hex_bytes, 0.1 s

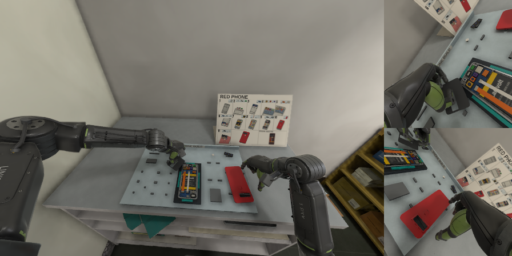R 246 487 299, -1 100 1, -37 -1 93, 61, tips 15 -5 124, 15 98 125, 6 44 74, -10 40 66, -22 39 59. L -70 514 412, -2 100 -4, -50 -4 -86, 9, tips 17 -30 106, 18 -63 108, 7 -43 68, -10 -41 60, -21 -40 55. Base. Camera 559, 0 61 79, 100 0 0

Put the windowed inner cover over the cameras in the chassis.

8008008008008008005EA8008008008008008008008008008008008008008008008537EF80681C7EE8FAF37800800800800800800800800800800800800800800800800800800
